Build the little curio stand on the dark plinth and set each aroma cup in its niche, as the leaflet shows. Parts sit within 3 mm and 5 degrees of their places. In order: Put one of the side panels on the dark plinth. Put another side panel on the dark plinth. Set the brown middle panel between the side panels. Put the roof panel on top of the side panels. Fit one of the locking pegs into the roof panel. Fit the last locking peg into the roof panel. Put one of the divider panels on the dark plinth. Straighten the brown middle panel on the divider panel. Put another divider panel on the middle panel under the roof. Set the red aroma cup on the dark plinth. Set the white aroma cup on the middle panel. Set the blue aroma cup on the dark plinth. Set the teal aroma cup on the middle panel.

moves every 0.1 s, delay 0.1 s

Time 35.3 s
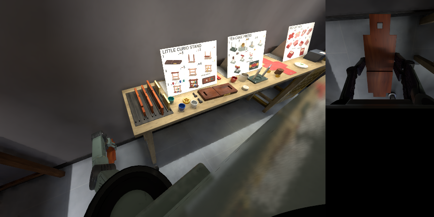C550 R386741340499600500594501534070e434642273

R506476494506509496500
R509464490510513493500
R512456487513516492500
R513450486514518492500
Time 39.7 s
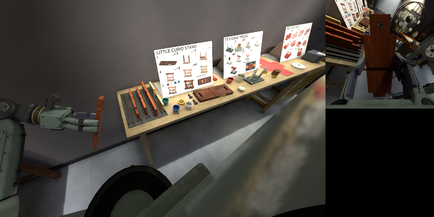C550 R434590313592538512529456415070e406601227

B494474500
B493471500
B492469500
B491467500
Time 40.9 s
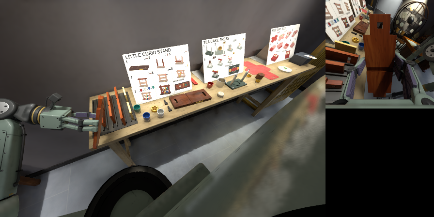C550 R434590313592538512529456415070e406601226

B489455500
B488454500
B488453500
B488454500
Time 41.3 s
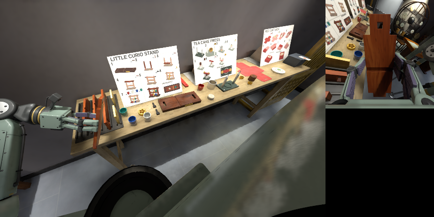C550 R434590313592538512529456415070e406601227

B489455500
B488455500
B488455500
B488455500
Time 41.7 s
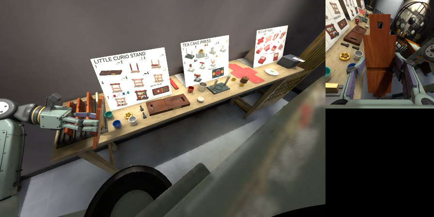C550 R434590313592538512529456415070e406601226

B489456500
B489457500
B489459500
B489459500
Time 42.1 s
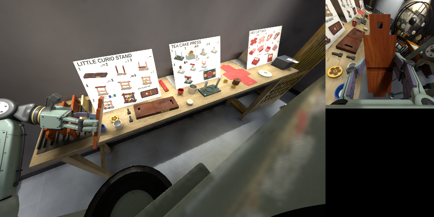C550 R434590313592538512529456415070e406601227

B490461500
B491463500
B491464500
B491466500
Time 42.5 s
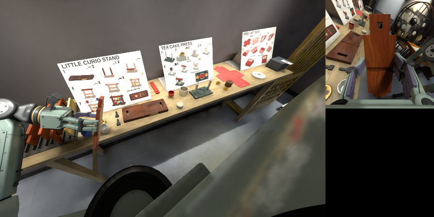C550 R434590313592538512529456415070e406601227

B492468500
B492470500
B493471500
B493474500
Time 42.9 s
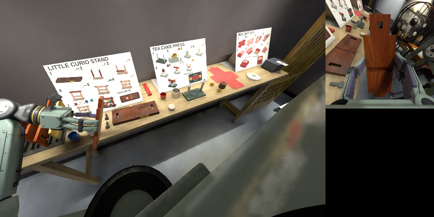C550 R434590313592538512529456415070e406601227

B494477500
B495480500
B495482500
B496484499
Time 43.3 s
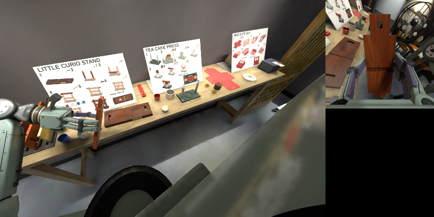C550 R434590313592538512529456415070e406601226

B496487499
B497490500
B498492501
B499495500
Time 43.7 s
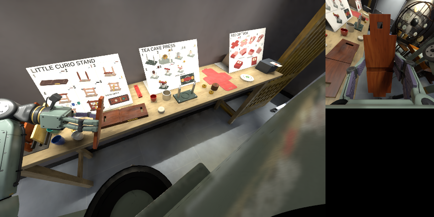C550 R434590313592538512529456415070e406601227

hold
hold
hold
R506499508502500499500
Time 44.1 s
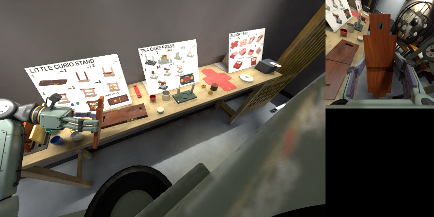C550 R434590313592538512529456415070e406601227

R514498518505499498500
R521497528508499497500
R525495534510499497500
R528495539511498497500
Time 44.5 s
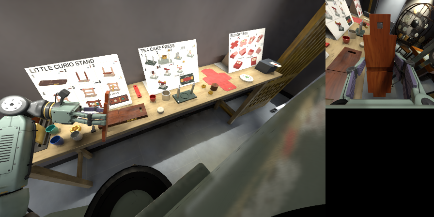C550 R442589324593533516528465411070e406605234

R529495539511497496500e501511523
R530495539511497496500
R530495540512497497500
R530495541512497497500
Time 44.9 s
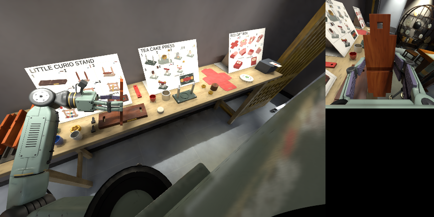C550 R455587341594525524530479407070e407610245

R529496540511497497500
R527499537510497497500
R523504531509497497500
R515512521507497498500
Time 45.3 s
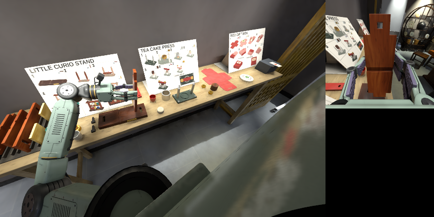C550 R467587357594517530532491406070e410615256

R507517510
R502515503501499500500
R501511501
R500505500
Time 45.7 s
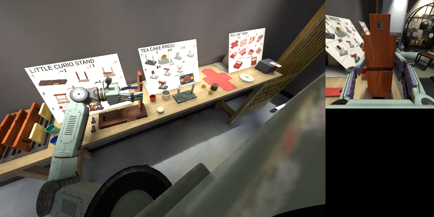C550 R469593359593516533534494406070e412620257

hold
hold
hold
hold
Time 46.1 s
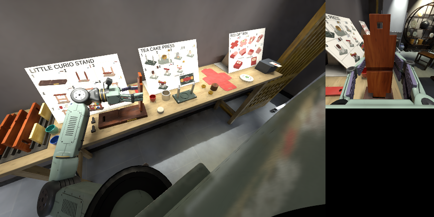C550 R469593359593516533534494406070e412620256

R500503500
R500505500
R500504501
R501502502
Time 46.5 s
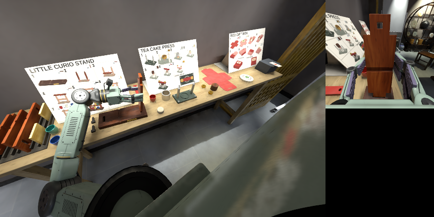C550 R469595360593516533534494406070e413621256

R502502503
R501502503
R498502500502500499500
R496502497504500497500e504508495
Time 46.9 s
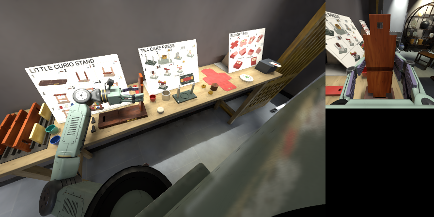C550 R469595360593515533534494406070e413621257

R494503496505500495500e506512493
R494502495505500495500
R494502494505500495500
R494502494505500495500
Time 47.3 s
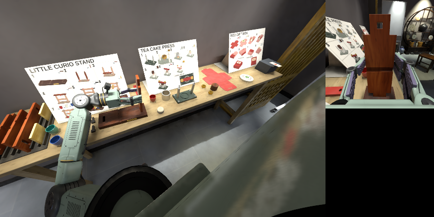C550 R467596358594506534534498406070e416627254

R495501496503501496500
R497501497502501497500
hold
hold
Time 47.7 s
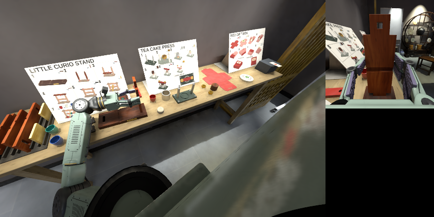C550 R465597357594500533533500406070e418630253

hold
hold
hold
R500505500
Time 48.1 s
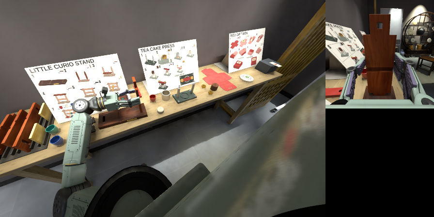C550 R465597357594500533533500406070e418630253

R500510500
R500508500
hold
hold
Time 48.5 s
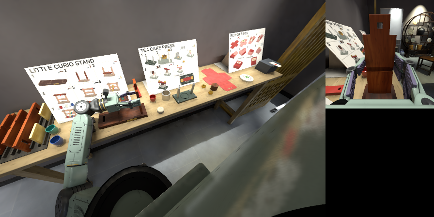C550 R465600357594500533533500406070e419632253

R500501500500499500518
hold
hold
hold
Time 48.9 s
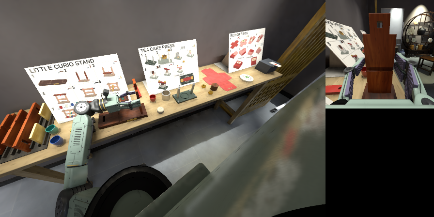C550 R465600357594500534534500406085e419632252

hold
hold
hold
hold
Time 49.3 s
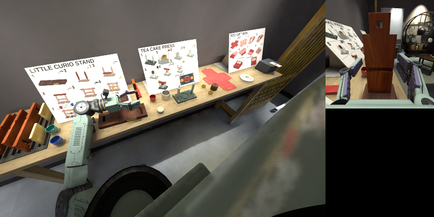C550 R465600357594500534534500406088e419632252

hold
hold
hold
hold
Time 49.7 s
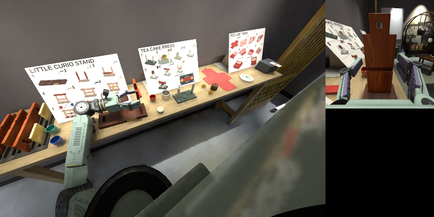C550 R465600357594500534534500406088e419632252

R493493498
R487485495
R482478493
R481476494
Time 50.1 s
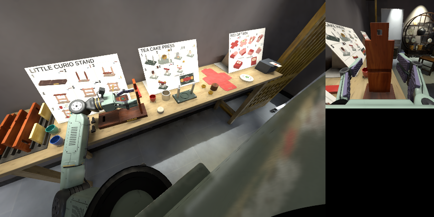C550 R461594355594500534534500406088e417629252

R482477494
R486481495
R490487497
R494492498
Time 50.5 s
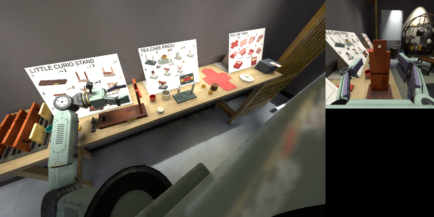C550 R454586353594500534534500406088e414624252

hold
R500498499
R500500500
hold
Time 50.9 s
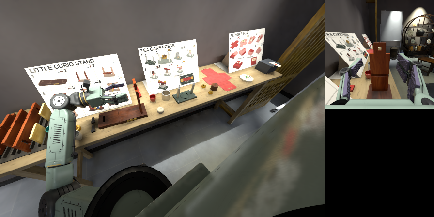C550 R453585352594500534534500406088e413623252

R498500499500500500460
R490499495500498499460
R480498489501495498460
R468498483501492497460
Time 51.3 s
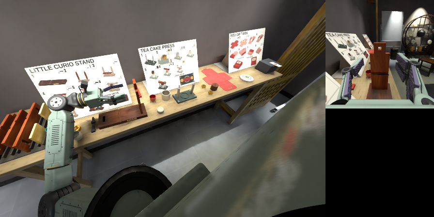C550 R449585350593499537537500407075e414624249

R459497479501489497460e504505470
R454497477501488497463e505504469
R453497476501488497500e506504472
R454498476502488496500e507505475
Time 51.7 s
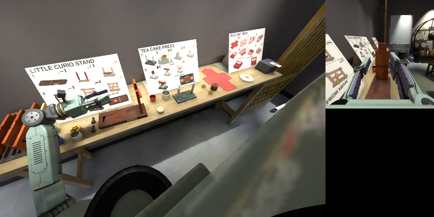C550 R430584340585494553553499415040e416627236

R454498476502488496500
R454498476501488497500
R453499475501487497500
R454500475501487497500
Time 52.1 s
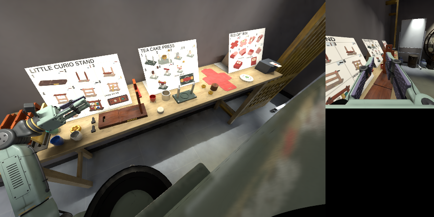C550 R409583330573488568568498427030e419628227

R453500475501487497500
R453501476501487497500
R453502476500486497500e503496484
R454503476500486498500e503495484
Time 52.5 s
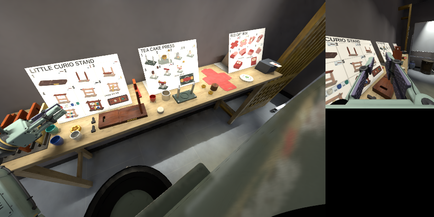C550 R389583319557484581581495442030e421628220

R455504475500486498500e503497487
R454506476500485498500e503498488
R453507475499485498500
R454508475499484498500
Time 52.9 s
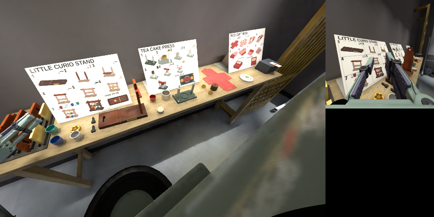C550 R369586308538483591592493460030e422626215

R454510475498483498500
R455514477498483499500
R454516476497482499500
R456519477496482499500
